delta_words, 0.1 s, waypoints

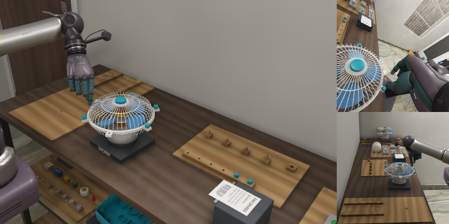R -228 548 973, 4 99 -12, 34 -13 -93, 12, tips 15 28 124, 15 66 126, 6 44 74, -10 40 66, -21 39 59. Base. Camera 751, 2 52 86, 100 -3 0

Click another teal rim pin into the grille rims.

R right 80 up 14 near 25 tipaway 1 ccw 5 open 1t499500500i500500500m500500500r500500500l500500501 B500500500
